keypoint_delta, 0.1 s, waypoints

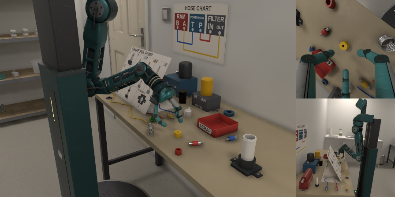R 97 467 975, 38 91 -18, -50 37 79, 68, tips 0 -42 153, 37 21 152, -37 21 152. Base. Camera 527, -1 36 93, 100 2 0

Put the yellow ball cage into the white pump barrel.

R495495492511486489511500493t500500500i499499500m501499500 B501500500
